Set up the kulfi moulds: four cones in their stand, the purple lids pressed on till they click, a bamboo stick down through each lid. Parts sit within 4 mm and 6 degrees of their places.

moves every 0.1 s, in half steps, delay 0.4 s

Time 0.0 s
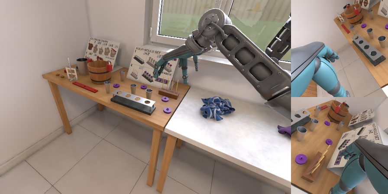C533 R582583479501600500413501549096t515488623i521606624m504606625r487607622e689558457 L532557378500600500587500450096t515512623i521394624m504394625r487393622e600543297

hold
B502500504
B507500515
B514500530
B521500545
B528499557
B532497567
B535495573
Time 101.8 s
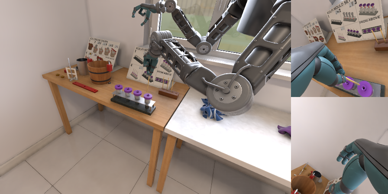C533 R491518513444581517423441524060t515509624i524584626m507584625r490540566e608549504 L513576432492600501526503404000t516463625i520449623m507451625r490459559e561546329

L499510502493500496500
hold
hold
hold
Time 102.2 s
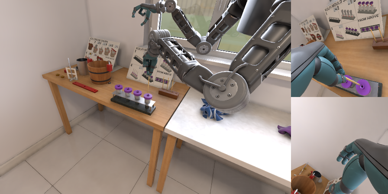C533 R491518513444581517423441524060t515509624i524584626m507584625r490540566e608549504 L513577432495600496526498404000t516463625i520449623m507451625r490459559e560546332

L499500497504500501500
L499502497505500504500
L501508498
L502514501
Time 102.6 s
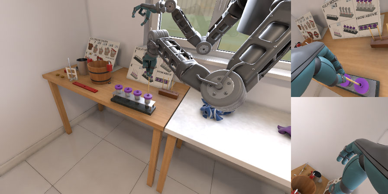C533 R491518513444581517423441524060t515509624i524584626m507584625r490540566e608549504 L513578432497600493526494404000t516463625i520449623m507451625r490459559e559545333

L500516500
L500516500
hold
L500504500
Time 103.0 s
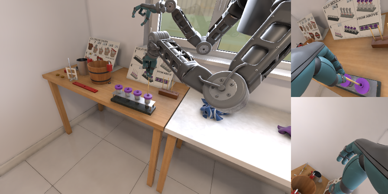C533 R491518513444581517423441524060t515509624i524584626m507584625r490540566e608549504 L513579431496600495526497404000t516463625i520449623m507451625r490459559e560546332

L500500500502500501500
hold
L500500500
L498504499
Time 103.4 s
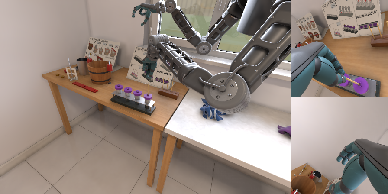C533 R491518513444581517423441524060t515509624i524584626m507584625r490540566e608549504 L513582431496600495526497404000t516463625i520449623m507451625r490459559e560546332

L499520502
L499542502
L501560503
L499570502
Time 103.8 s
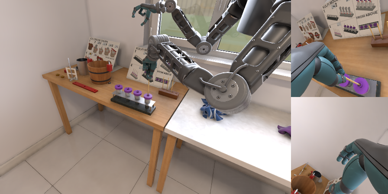C533 R491518513444581517423441524060t515509624i524584626m507584625r490540566e608549504 L513582431495600496526497404000t516463625i520449623m507451625r490459559e561546331

L501568503
L502560501
L500542500
L498526499
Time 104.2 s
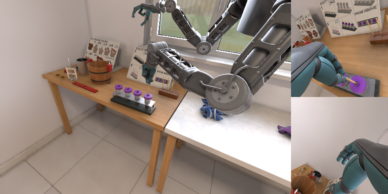C533 R491518513444581517423441524060t515509624i524584626m507584625r490540566e608549504 L512591432495600496526497404000t516463625i520449623m507451625r490459559e562547332

L499512502
hold
hold
L500500500498500499500
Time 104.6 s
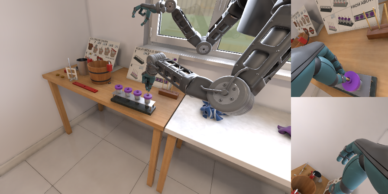C533 R491518513444581517423441524060t515509624i524584626m507584625r490540566e608549504 L513602432495600496526497404000t516463625i520449623m507451625r490459559e565549333

hold
hold
Lt501502499i500498500
hold
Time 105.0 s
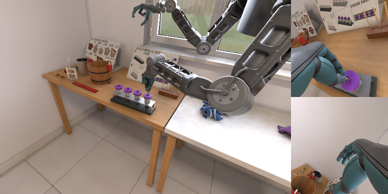C533 R491518513444581517423441524060t515509624i524584626m507584625r490540566e608549504 L513603432495600496526497404000t516463625i520450623m507451625r490459559e565549333

Lt502502499
Lt501504500i499498500
Lt499506501
Lt498507501i500498500
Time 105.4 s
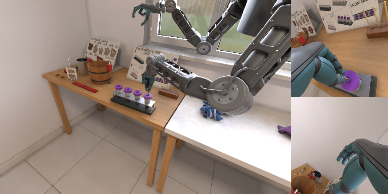C533 R491518513444581517423441524060t515509624i524584626m507584625r490540566e608549504 L513603432496600495526497404000t516465625i520449623m507451625r490459559e565549334

Lt498506500
Li501497501
Lt499501500i501497501
Li500497501
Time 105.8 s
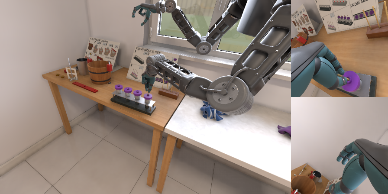C533 R491518513444581517423441524060t515509624i524584626m507584625r490540566e608549504 L513603432496600495526497404004t517468625i520448623m507451625r490459559e565549334

Li500497501
Li500497501
L500496500t500499500i500492502
L500482500t500499499
L502466501
L516452516502502501500i500498500
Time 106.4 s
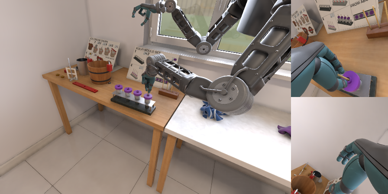C533 R491518513444581517423441524060t515509624i524584626m507584625r490540566e608549504 L513603432496600495526497404011t515474625i521445624m507451625r490459559e565549334

L535448535504506499500
L558462555504508499500
L570480568505508497500
L575494573505508497500e525520546
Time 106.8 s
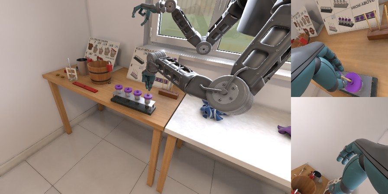C533 R491518513444581517423441524060t515509624i524584626m507584625r490540566e608549504 L513598432495600495526497404013t515473624i521438626m506451625r490459559e564549333

L575498573507510498500
L575500573507510498500
L575500573505508497500
L574500575507508498500
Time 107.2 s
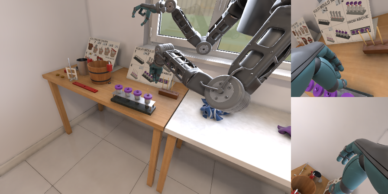C533 R491518513444581517423441524060t515509624i524584626m507584625r490540566e608549504 L525591444496600499521500402013t515473624i521437625m506451625r490459559e565550338

L574500575506508500500
L575504573506510500500
L573508571505508497500
L559516558505506497500
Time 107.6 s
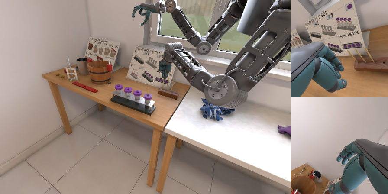C533 R491518513444581517423441524060t515509624i524584626m507584625r490540566e608549504 L541591460498600504515504401013t515473624i521437625m506451625r490459559e570554348

L541520541503504499500
L521516520
L508506507502502501500
hold
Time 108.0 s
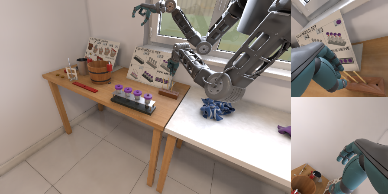C533 R491518513444581517423441524060t515509624i524584626m507584625r490540566e608549504 L556592475499600508509508401013t515473624i521437625m506451625r490459559e575555359

hold
Lt500502500i500507500
Li500513498
hold
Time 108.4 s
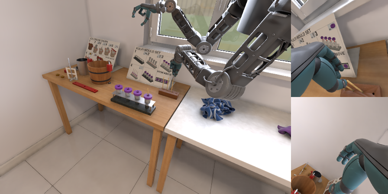C533 R491518513444581517423441524060t515509624i524584626m507584625r490540566e608549504 L560595479499600509507509401013t515473624i521437625m506451625r490459559e578556363

hold
Li500503499
Li500501499
hold
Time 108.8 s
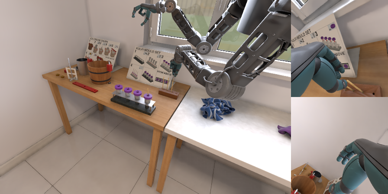C533 R491518513444581517423441524060t515509624i524584626m507584625r490540566e608549504 L560595479499600509507509401010t515474624i521446625m506452624r490459559e578556363

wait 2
L497522509
L494544519499498497500
L497558516
L498556506
L502538494
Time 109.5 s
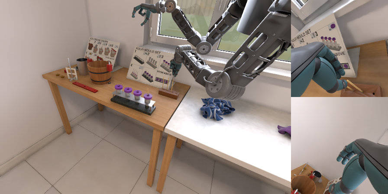C533 R491518513444581517423441524060t515509624i524584626m507584625r490540566e608549504 L560595479499600509507509401008t515474624i521451623m506451625r490459559e578556363

L501516490
L502502488
L502500488
hold
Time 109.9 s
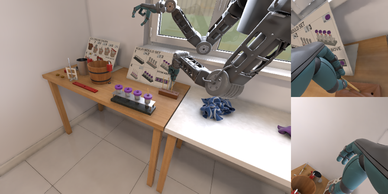C533 R491518513444581517423441524060t515509624i524584626m507584625r490540566e608549504 L559606481500600508508508401008t515474624i521451623m506451625r490459559e578555366

hold
L500500500
hold
Lt500497500
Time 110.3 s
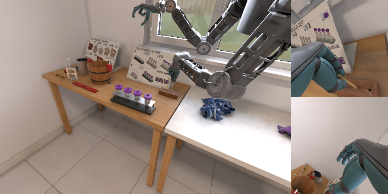C533 R491518513444581517423441524060t515509624i524584626m507584625r490540566e608549504 L560607479500600509507509401008t515474624i521451623m506451625r490459559e579556363

Lt499498501
hold
Lt500498501
Lt500497500
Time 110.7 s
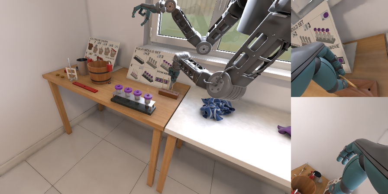C533 R491518513444581517423441524060t515509624i524584626m507584625r490540566e608549504 L560607479500600509508509401008t515474624i521451623m506451625r490459559e579556363

Lt501496500
Lt501496500
Lt501496500
Lt501495499
Lt501494499
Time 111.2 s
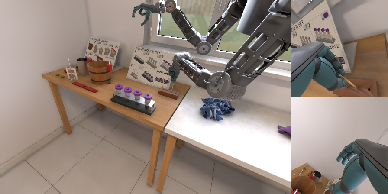C533 R491518513444581517423441524060t515509624i524584626m507584625r490540566e608549504 L560607479500600509508509401005t514471625i521451623m506451625r490459559e579556363

Lt501494499i499501500
hold
Lt501495499
L500496500t501494499i500503499
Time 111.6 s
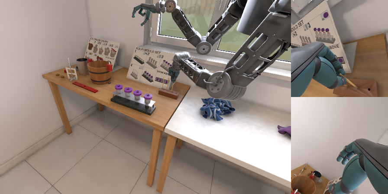C533 R491518513444581517423441524060t515509624i524584626m507584625r490540566e608549504 L560607479500600509508509401001t515467625i521450623m506451625r490459559e579556363

L501478498i500504498
L499456496
L491434491499498502500
L476424484497494501500
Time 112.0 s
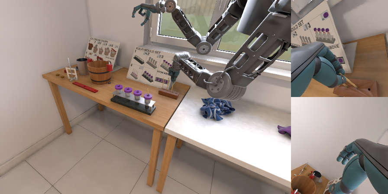C533 R491518513444581517423441524060t515509624i524584626m507584625r490540566e608549504 L560607479500600509508509401000t515465625i520449624m506451625r490459559e579556363

L449432468497488501500
L427450454497486501500
L415468446496486501500
L412474447496486501500
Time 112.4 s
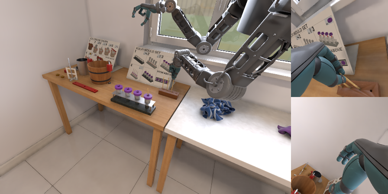C533 R491518513444581517423441524060t515509624i524584626m507584625r490540566e608549504 L560601478500600509508509401000t515464625i520449623m506451625r490459559e578556362

L412476447497484501500e459486465
L411476445497484501500e448478459
L411476445496484501500e453478465
L412474447496484501500e463480473
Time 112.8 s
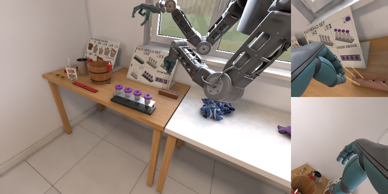C533 R491518513444581517423441524060t515509624i524584626m507584625r490540566e608549504 L546588470498600506517507402000t515464625i520449623m506451625r490459559e573555357

L413476450496486501500
L412476447497486501500
L410478447497484501500
L414480448497484501500
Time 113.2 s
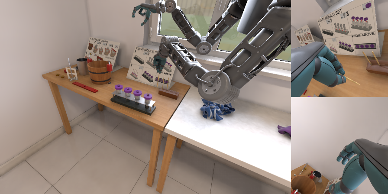C533 R491518513444581517423441524060t515509624i524584626m507584625r490540566e608549504 L527583458497600504528505404000t515464625i520449623m506451625r490459559e564551350

L426486456497488501500
L444494466497492501500
L468500481
hold
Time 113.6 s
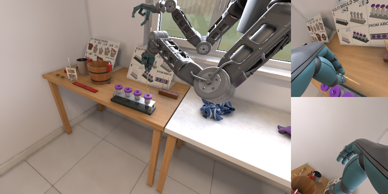C533 R491518513444581517423441524060t515509624i524584626m507584625r490540566e608549504 L509578447496600501538503408000t515464625i520449623m506451625r490459559e558547345

hold
L502500501
hold
hold
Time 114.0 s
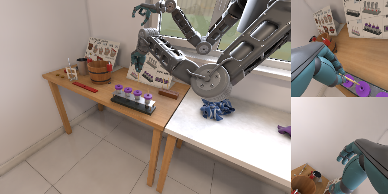C533 R491518513444581517423441524060t515509624i524584626m507584625r490540566e608549504 L496576440495600500544502410000t515464625i520449623m506451625r490459559e554544343

L498502499497500495500
L496504501494500492500
L493506502492500491500
L495510503492500491500
L497516501494500494500
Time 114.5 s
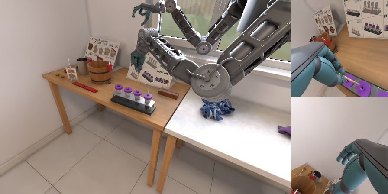C533 R491518513444581517423441524060t515509624i524584626m507584625r490540566e608549504 L496576440495600500544502410000t515464625i520449623m506451625r490459559e554544343

L497518501
L500518500
L500516500
L500510500
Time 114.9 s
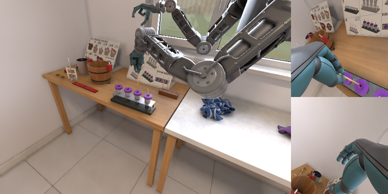C533 R491518513444581517423441524060t515509624i524584626m507584625r490540566e608549504 L496577440501600495544495410000t515464625i520449623m506451625r490459559e552543346

hold
hold
L502520501
L502544501
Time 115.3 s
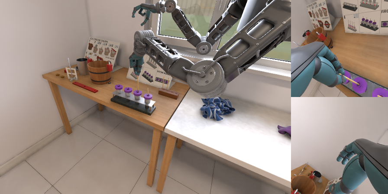C533 R491518513444581517423441524060t515509624i524584626m507584625r490540566e608549504 L495581440502600493544493410000t515464625i520449623m506451625r490459559e552543347

L502564501502500501500
L500570500
L500568500
L502560501
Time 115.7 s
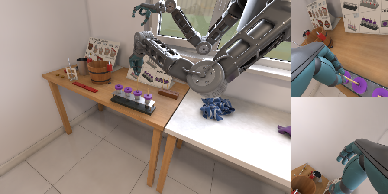C533 R491518513444581517423441524060t515509624i524584626m507584625r490540566e608549504 L495582440502600494544493410000t515464625i520449623m506451625r490459559e552544347

L501542503
L499526502
L500512500
hold
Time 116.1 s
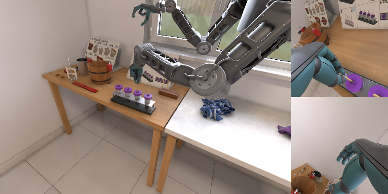C533 R491518513444581517423441524060t515509624i524584626m507584625r490540566e608549504 L496596440502600494544494410000t515464625i520449623m506451625r490459559e556546348

L500500500
hold
Lt501502499i500498500
Lt502502499
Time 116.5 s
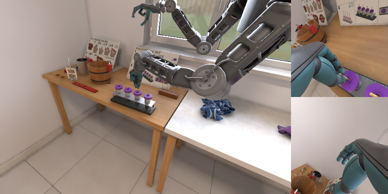C533 R491518513444581517423441524060t515509624i524584626m507584625r490540566e608549504 L496603440502600494544494410000t515464625i520449623m506451625r490459559e557547349

hold
Lt502503500i499498500
Lt500506500
Lt498506501i500498500
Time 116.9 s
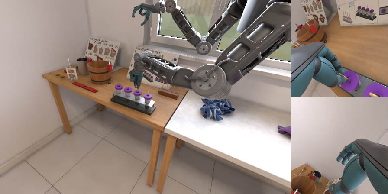C533 R491518513444581517423441524060t515509624i524584626m507584625r490540566e608549504 L496603440502600494544494410001t515465625i521448623m507451625r490459559e557547349

Lt497506501i500497501
Lt498505501i501496502
Lt499503500i501496502
Li501496501
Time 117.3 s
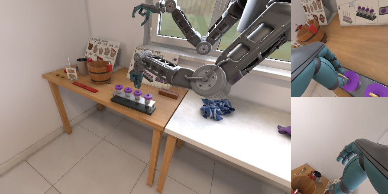C533 R491518513444581517423441524060t515509624i524584626m507584625r490540566e608549504 L496603440502600494544494410004t517468624i520447623m506451625r490459559e557547349

hold
Li500497501
Lt500499500i500496501
L500496500
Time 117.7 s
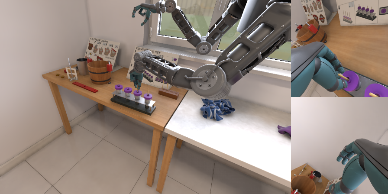C533 R491518513444581517423441524060t515509624i524584626m507584625r490540566e608549504 L496603440502600494544494410013t515475625i521443625m507451625r490459559e557547349

L500480500t500499499
L504462501t500499499
L522450516502506501500
L544450534504512501500
L568464550504516501500
L581482561506516502500
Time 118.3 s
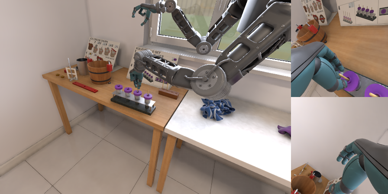C533 R491518513444581517423441524060t515509624i524584626m507584625r490540566e608549504 L496601441502600494544494410015t515474625i521438625m506451625r490459559e557547348

L590496566506516500500
L590500566506516500500
L587500567506518500500
L587500567506518502500
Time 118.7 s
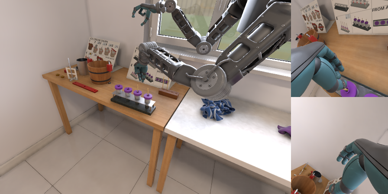C533 R491518513444581517423441524060t515509624i524584626m507584625r490540566e608549504 L504592446501600496538496407014t515474624i521438625m506451625r490459559e557547349

L588500565508518503500
L588500565508516501500
L588504565506516500500
L584508564506516500500
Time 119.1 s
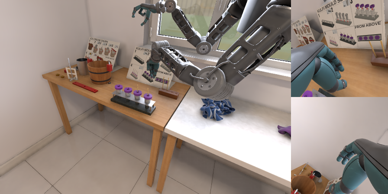C533 R491518513444581517423441524060t515509624i524584626m507584625r490540566e608549504 L520591459500600500528500404014t515474624i521438625m506451625r490459559e562550354

L569516553506514500500
L549522535504510501500
L527516520
hold
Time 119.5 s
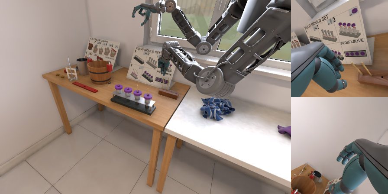C533 R491518513444581517423441524060t515509624i524584626m507584625r490540566e608549504 L541592474499600506514506401014t515474624i521438625m506451625r490459559e567552362

hold
hold
hold
Lt500501500i500507500
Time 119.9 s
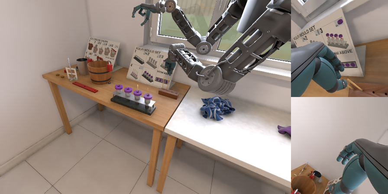C533 R491518513444581517423441524060t515509624i524584626m507584625r490540566e608549504 L552595483499600508507508401014t515474624i521438625m506451625r490459559e571553367

Li499512497
hold
hold
hold
